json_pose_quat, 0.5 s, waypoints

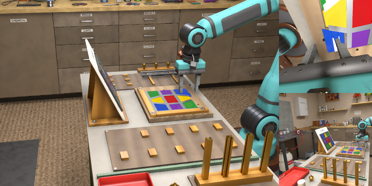R 437 -66 17, 0 0 -100, 96 -28 0, 56. Camera 1216 969 571, -43 -80 -41, -89 46 1
{"arm": {"position": [0.437, -0.066, 0.017], "rotation": [0.000, -0.799, -0.601, 0.002], "gripper": 0.056}}

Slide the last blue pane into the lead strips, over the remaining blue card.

{"arm": {"position": [0.451, -0.068, 0.015], "rotation": [0.001, -0.800, -0.599, 0.002]}}
